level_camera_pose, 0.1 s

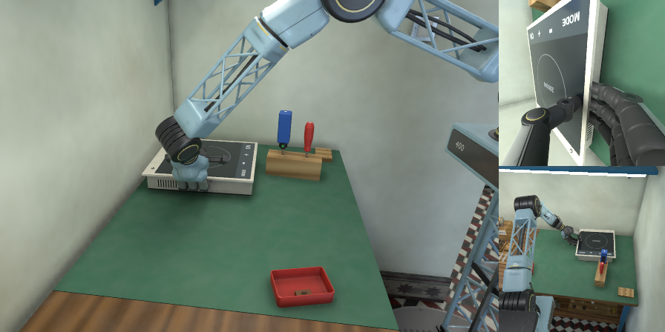R -136 482 938, 5 69 72, -4 72 -69, 4, tips 0 -13 174, 30 14 179, 0 15 178, -30 15 178. Base. Camera 557, 2 43 90, 100 -4 0
R466620485505569572496572431004t500500500i500500500m500500500r500500500 B500500500

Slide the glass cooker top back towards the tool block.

R465621491506570571495571430000t500514495i500481491m500483492r500484493
